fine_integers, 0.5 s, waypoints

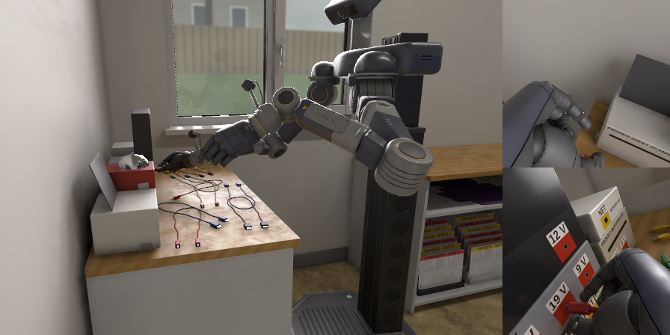R 722 -229 856, 87 21 -46, 29 -95 12, 9, tips 16 30 125, 15 63 126, 6 44 74, -10 40 68, -22 39 59. L 528 268 997, 56 -47 -69, -65 -76 -1, 18, tips 15 -24 124, 16 -70 125, 6 -43 75, -10 -40 66, -22 -39 60. Base. Camera 518 1121 1175, -11 -97 -23, -99 12 0
72237,-22900,85631,-25883,-4867,-16092,887,1588,2965,12451,1535,6343,12560,614,4360,7428,-991,4036,6844,-2172,3917,5903,52795,26799,99696,24968,-9241,10824,1808,1509,-2361,12395,1552,-6999,12495,620,-4338,7456,-1003,-3998,6630,-2160,-3900,5994,0,0,0

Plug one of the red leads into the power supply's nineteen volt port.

71885,-22978,85357,-25836,-6643,-16077,864,1476,3044,12438,1516,6295,12555,652,4293,7427,-976,4047,6655,-2156,3916,5935,52820,26802,99681,24973,-9241,10822,1837,1523,-2336,12398,1531,-7010,12496,616,-4340,7467,-1021,-3995,6573,-2135,-3904,6005,11,-3,6
